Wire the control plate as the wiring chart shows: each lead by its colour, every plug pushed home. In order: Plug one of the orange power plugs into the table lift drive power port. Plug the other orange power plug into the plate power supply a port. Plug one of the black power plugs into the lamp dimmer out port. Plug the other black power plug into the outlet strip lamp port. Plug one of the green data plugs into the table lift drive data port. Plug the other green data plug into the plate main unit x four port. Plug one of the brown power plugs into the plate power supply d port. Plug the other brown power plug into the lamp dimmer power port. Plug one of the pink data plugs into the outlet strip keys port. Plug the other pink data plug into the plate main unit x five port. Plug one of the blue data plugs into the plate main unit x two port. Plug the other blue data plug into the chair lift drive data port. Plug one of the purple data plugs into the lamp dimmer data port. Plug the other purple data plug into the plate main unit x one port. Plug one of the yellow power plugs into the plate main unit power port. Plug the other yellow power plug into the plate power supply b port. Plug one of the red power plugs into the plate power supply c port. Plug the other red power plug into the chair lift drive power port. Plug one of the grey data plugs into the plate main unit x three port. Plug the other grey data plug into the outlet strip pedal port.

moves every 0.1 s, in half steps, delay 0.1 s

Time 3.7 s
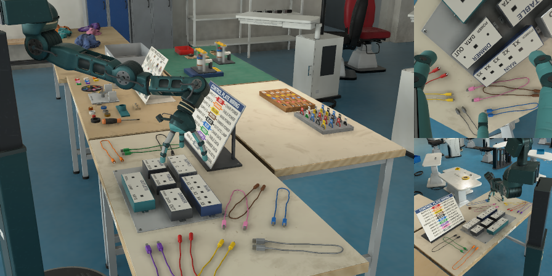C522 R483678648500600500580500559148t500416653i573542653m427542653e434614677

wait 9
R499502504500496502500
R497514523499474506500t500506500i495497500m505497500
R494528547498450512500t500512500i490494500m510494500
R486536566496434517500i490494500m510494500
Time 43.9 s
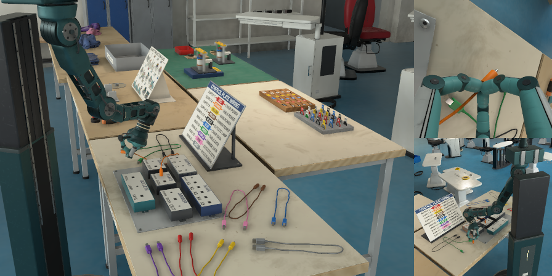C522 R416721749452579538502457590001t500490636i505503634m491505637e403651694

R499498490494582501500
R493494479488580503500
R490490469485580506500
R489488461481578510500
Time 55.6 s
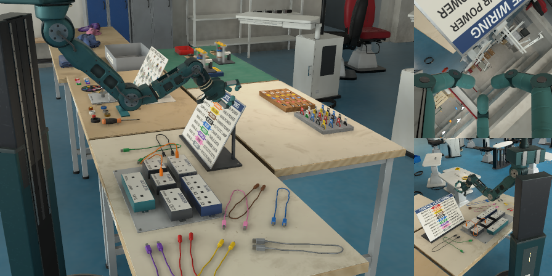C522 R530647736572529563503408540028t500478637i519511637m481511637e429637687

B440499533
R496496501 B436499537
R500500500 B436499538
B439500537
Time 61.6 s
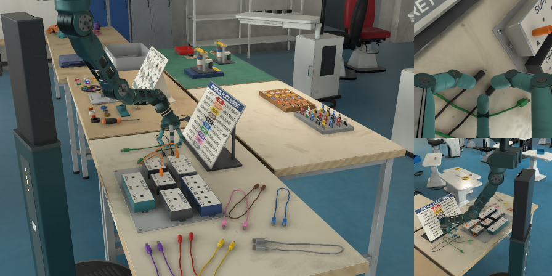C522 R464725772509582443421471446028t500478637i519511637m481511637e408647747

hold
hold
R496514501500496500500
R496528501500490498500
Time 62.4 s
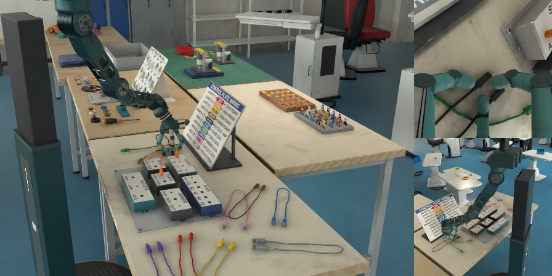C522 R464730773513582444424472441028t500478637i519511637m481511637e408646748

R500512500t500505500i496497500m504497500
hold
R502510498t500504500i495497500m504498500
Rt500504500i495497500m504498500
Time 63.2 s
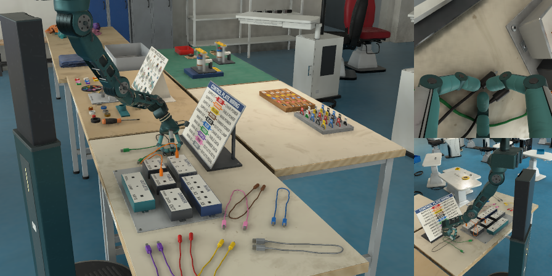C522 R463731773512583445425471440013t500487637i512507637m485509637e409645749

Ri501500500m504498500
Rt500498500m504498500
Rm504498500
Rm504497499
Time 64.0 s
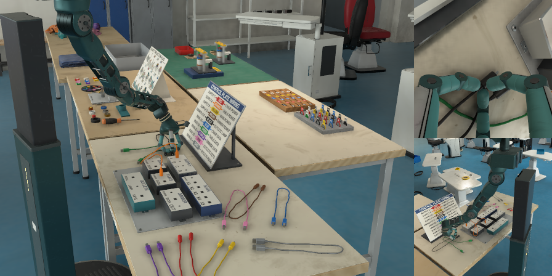C522 R463732773512582445425472441010t500486637i513507636m490506637e409645749

hold
Rt500503498
Ri497498499m505497497
R503508496t500504497i497498499m506497496
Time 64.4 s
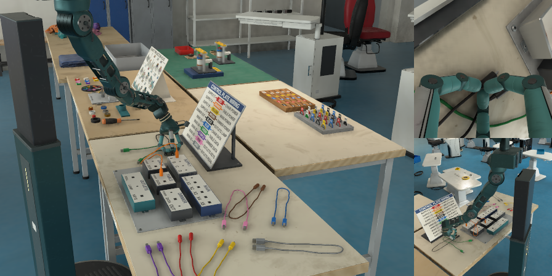C522 R463732773513582445425472441006t500488636i509505633m490506636e409645749

R503510496t500505497i496498499m507496496
hold
R501512496t500506496i497498499m508495495
R503514496t500506496i497498499m509495494
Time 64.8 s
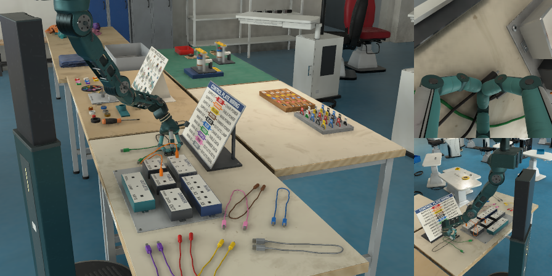C522 R463732773513582445425472441003t500489636i506504632m491505636e410645750

hold
Rt500506496i496498499m509495494
hold
R503512494
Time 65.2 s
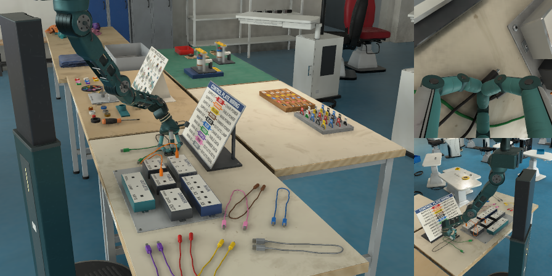C522 R463732773512583445425471440002t500490636i506503632m491505636e410644750

R503506494
R503498494
R503484494
R501470496t500507495i496498497m510494493
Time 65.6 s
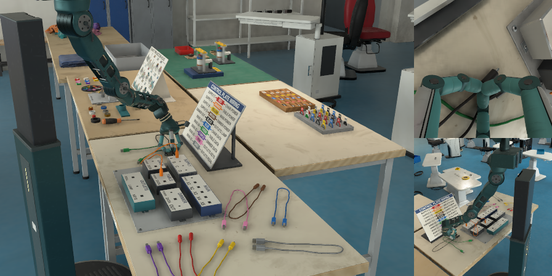C522 R463731773512583445425471440001t500490636i505503633m491505636e409646749

R499460496t500506496i497498498m509495494
R498460498t500505497i498499499m507496495
R498474498
hold
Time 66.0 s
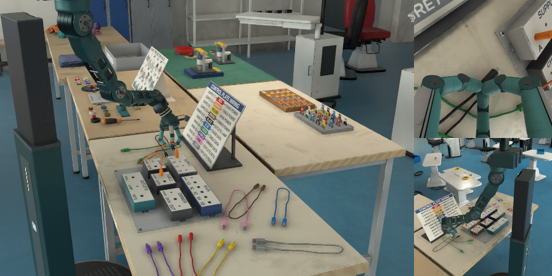C522 R464724773513582445424472441001t500490636i506503633m491505636e406649745

Rm508496495
hold
hold
hold
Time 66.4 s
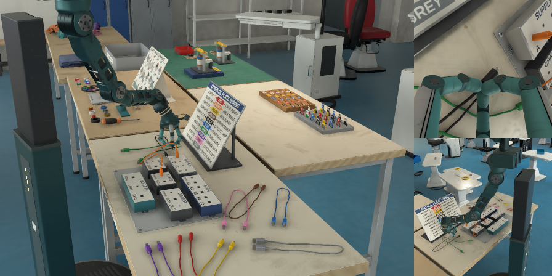C522 R464724773513582444424472441001t500490636i506503633m491505637e406649744

R498494500
R499474506503504496500
R500448512507508493500
R498420518515510488500
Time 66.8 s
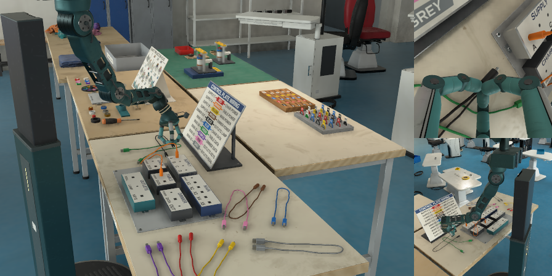C522 R463720774514583445423474442001t500490636i506503633m491505637e405649744

R499398520521512487500t500506496i496498498m509495494
R499382520526514485500t500507495i495497497m510494493
R503370524530516484500t500508495m511494492
R505364524534516486500i494496496m512493491
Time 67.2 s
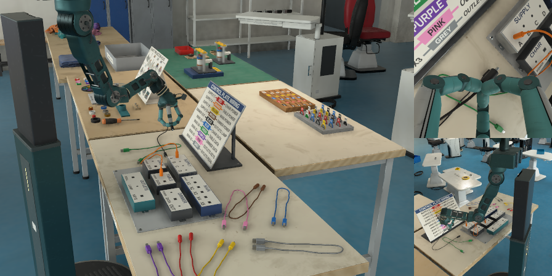C522 R463698778518589459416492446001t500490637i505503633m492505637e401652739

R509364523536514485500t500509494
R511364521536514483500
R511364521538514483500
R511362521540514483500
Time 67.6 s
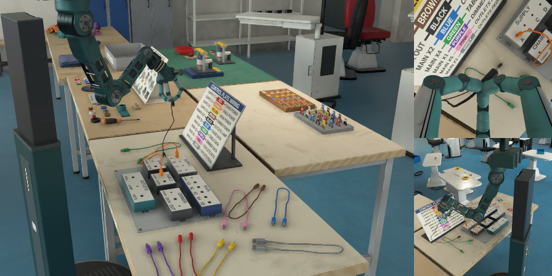C522 R465669784526595482411515456001t500490637i505503634m492505637e402652740

R510364519540512485500
R512364517540512485500
R512366515540512483500
R512366513540512483500
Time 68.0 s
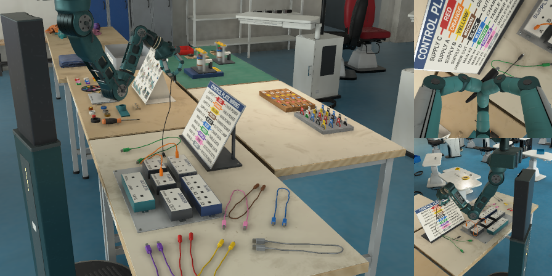C522 R468640788536593508411537472001t500490637i505503634m492505637e407648746

R510366513542512483500i493496495
R509366511542512483500t500508495i495497496m511494492
R511370505542512485500t500507495i496498497m509495493
R521390477533520492500i495497497m510494493
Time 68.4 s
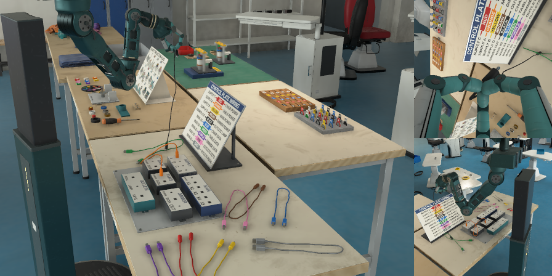C522 R470612791549581531416553494000t500490637i505503634m492505637e415639756

R535414445522528499500t500508494i494497496m511493491
R550442415513534504500t500509494i493496495m512493491
R561464393509536507500m512493490
R566482381505536505500t500508495i494497496m511494492
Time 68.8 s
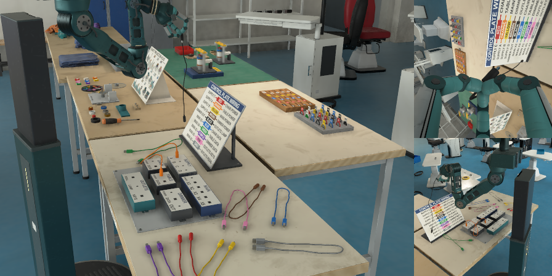C522 R478595779556576533417553519000t500490637i505503634m492505637e427628761

R567492379502534500500t500507495i495497497m510494493
R568498381501532492500i496497497
R568500383502530486500
R566502385498528482500
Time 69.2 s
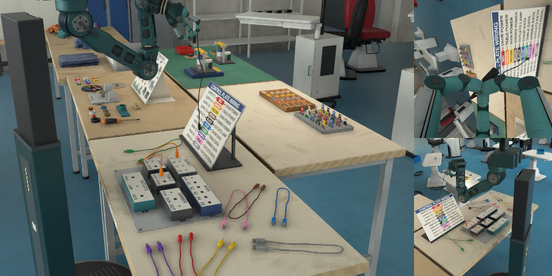C522 R493594753564574520425553540000t500490637i505503634m492505638e439625749

R566506385494526481500
R566518387490522483500i495497496m510494492
R564530387489522489500t500508494i494496495m511493491
R560542388492524503500t500509493i493496494m512493490
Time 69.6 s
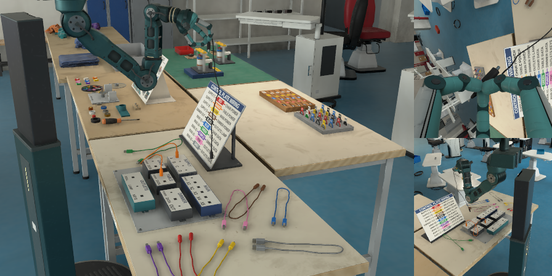C522 R508596729574567505440563549000t500490637i505503634m492505638e441632732

R554548386496526515500m513493490
R556550388499528526500
R558546398500526532500
R538528435501516522500
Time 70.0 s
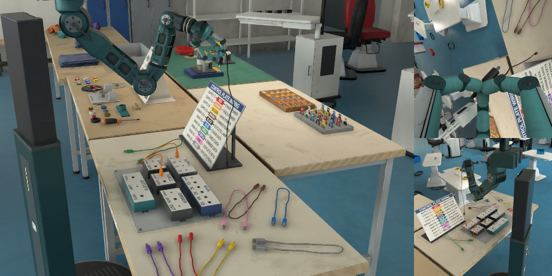C522 R520606704564576490442557559000t500490637i505503634m492505638e443633719

R513510476
hold
Rt500507495i495497497m510494493
hold
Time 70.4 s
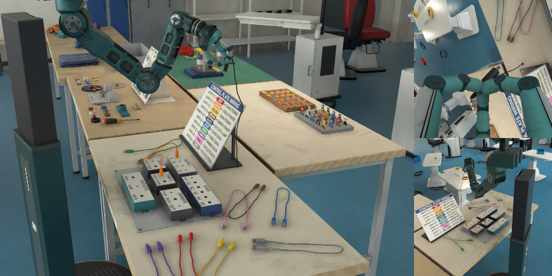C522 R523609698559580487441553561000t500490637i505503634m492505638e446630715

hold
R507550491502502512500
R510600483503504522500
R506630485505504526500
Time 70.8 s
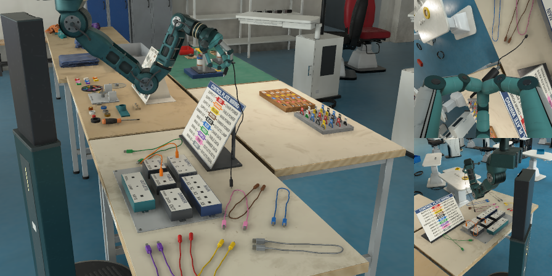C522 R523616698554583487439549562000t500490638i505503635m492505638e446630715

R501634492505502526500m510494492
R496636497505500526500
R494634497505500524500t500508495i495497496
R491636495505500522500t500509494i494496495m512493491
